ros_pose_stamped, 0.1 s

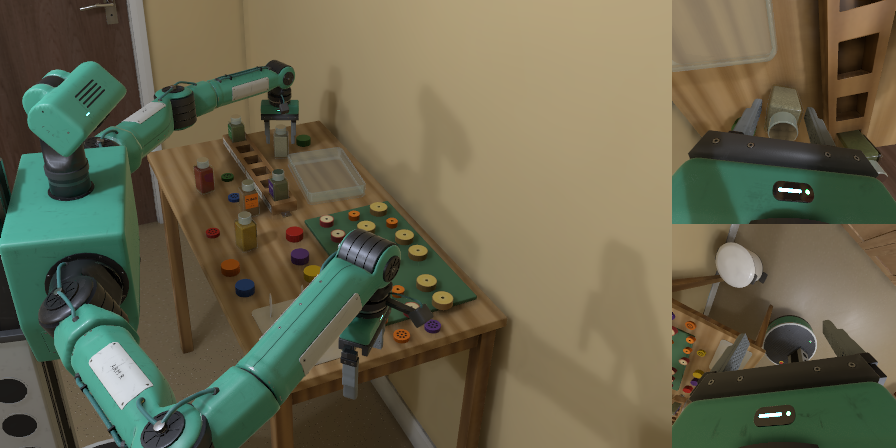R 501 -401 285, 0 0 -100, -56 -83 0, 110. L 547 826 58, -1 1 -100, -98 18 1, 64. Base. Camera 263 -1279 1154, 18 81 -55, 98 -21 1
right_pose: {position: {x: 0.5015, y: -0.4007, z: 0.2851}, orientation: {x: -0.957, y: 0.291, z: 0.002, w: 0.001}}
right_gripper: {position: 0.1100}
left_pose: {position: {x: 0.5473, y: 0.8258, z: 0.0579}, orientation: {x: 0.638, y: -0.770, z: -0.005, w: 0.002}}
left_gripper: {position: 0.0636}
base: {forward: 0.0000, left: 0.0000, turn_left: 0.000}

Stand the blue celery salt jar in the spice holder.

right_pose: {position: {x: 0.5017, y: -0.4005, z: 0.2851}, orientation: {x: -0.957, y: 0.291, z: 0.002, w: 0.001}}
left_pose: {position: {x: 0.5478, y: 0.8255, z: 0.0572}, orientation: {x: 0.639, y: -0.770, z: -0.006, w: 0.002}}
left_gripper: {position: 0.0316}
